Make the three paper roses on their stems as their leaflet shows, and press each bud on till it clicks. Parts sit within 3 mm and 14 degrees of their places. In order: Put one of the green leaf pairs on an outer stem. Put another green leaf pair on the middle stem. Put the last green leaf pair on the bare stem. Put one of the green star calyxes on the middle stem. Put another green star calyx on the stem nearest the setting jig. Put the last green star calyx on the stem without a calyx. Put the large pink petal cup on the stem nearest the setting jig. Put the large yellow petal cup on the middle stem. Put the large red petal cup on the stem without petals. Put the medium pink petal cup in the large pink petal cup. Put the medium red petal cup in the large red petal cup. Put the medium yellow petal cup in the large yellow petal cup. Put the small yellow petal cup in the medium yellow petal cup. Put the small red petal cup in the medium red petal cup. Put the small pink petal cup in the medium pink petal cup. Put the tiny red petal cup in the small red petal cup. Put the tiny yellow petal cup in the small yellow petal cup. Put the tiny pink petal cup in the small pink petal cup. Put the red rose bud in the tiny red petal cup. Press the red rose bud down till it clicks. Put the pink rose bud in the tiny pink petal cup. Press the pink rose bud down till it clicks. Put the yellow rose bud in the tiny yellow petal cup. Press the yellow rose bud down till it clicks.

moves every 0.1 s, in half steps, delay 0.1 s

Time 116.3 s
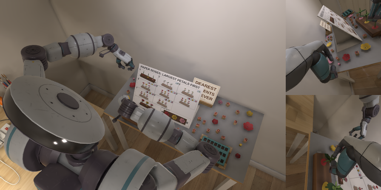C555 R460776416522596516456496589008t524536634i527574635m509555586e557749328 L449772496500600500404500528009t524462633i526421635m508446592e346681438

Rt500497499
Rt500502499
Rt500503500m500500501
hold
hold
Rt500501500
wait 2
R503498502
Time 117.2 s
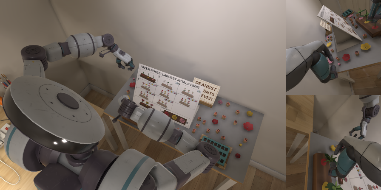C555 R460776416522596516456496589019t524531634i525586636m509555592e557749328 L449772496500600500404500528009t524463633i526421635m508446592e346681438

R511494506
R515478507
R509450505e512476520
R502434501e507472529
R497438500e503476528
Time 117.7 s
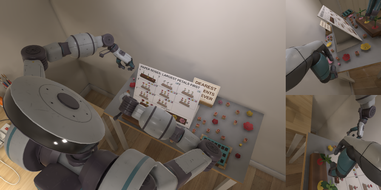C555 R462769417522596516455495589019t524531634i525586636m509555592e559747329 L449772496500600500404500528009t524462633i526421635m508446592e346681438

R500460500e502484520
R500480500
hold
hold
hold
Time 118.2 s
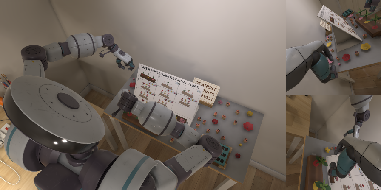C555 R462761417522596516455496589019t524531634i525586636m509555592e559743334 L449772496500600500404500528009t524462633i526421635m508446592e346682438

hold
Rt500499501i500501502m500500501
Rt501493509i500510512m499501514
Rt501478519i501526519m498512539
Rt499465518i506537515m499547556
Rt500466509i507527506m501571545
Rt497478500i507512500m502553522
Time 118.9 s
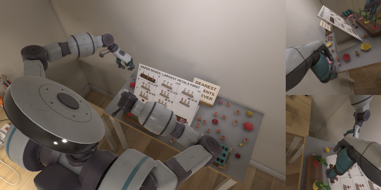C555 R462761417522596516456496589078t524502654i528620655m507581644e559743334 L449772496500600500404500528009t524463633i526421635m508446592e346681438

Rt498489497i504506498m502530502
Rm501513499
Rt499498499
Rt499505501i500498501m500499500
Ri500495501
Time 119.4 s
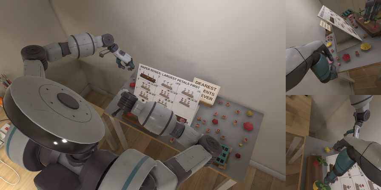C555 R462761417522596516455496589119t522486652i534630653m509629654e559743334 L449772496500600500404500528009t524463633i526421635m508446592e346681438

hold
hold
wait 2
Lt500502503i499497504m500500503
Lt500512512i499485514m499497519
Lt500527519i502466519m498480544
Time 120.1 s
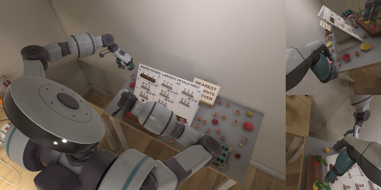C555 R462761417522596516456496589112t521492653i534625654m509625654e559743334 L449772496500600500404500528010t524463634i526420636m508446593e346681438

Lt499539517i503457513m500441556
Lt499534508i506468504m502431540
Lt498523499i507485498m502452515
Lt498512497i505495499m502475501
hold
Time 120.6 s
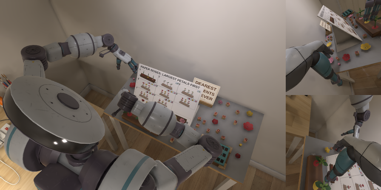C555 R462761417522596516456496589112t521492653i534625654m509625654e559743334 L449772496500600500404500528111t523507654i531373654m509380655e346681438

hold
Lt500494501i500505501m500503500
Lt500495501i500508501m500505500
Lt500495501m500505500
Lt500497501i500501500m500501500
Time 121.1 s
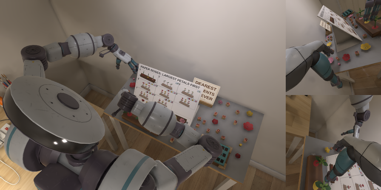C555 R462761417522596516456496589112t521492653i534625654m509625654e559743334 L449772496500600500404500528114t522509653i533375655m509374654e346681438

Lt500493501i500501500m500502500
Lt500499500i501500500
Li500501500
hold
hold
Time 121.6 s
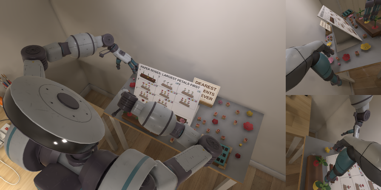C555 R462761417522596516456496589112t521492653i534625654m509625654e559743334 L449772496500600500404500528108t522505654i534378655m509377654e346681438

Le503490502
Le508474506
Le514462508
Le517458508
Le517458508
